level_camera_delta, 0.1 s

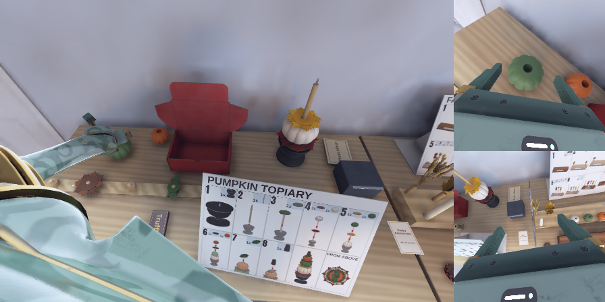R 597 268 207, -1 76 64, 100 0 3, 110. L -430 593 552, -32 69 65, 89 -1 45, 108. Base. Head 33 50. Camera 1477, 0 77 64, 100 0 0

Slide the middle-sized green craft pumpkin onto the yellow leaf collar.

R500500500500500500499 L499503500500500500500
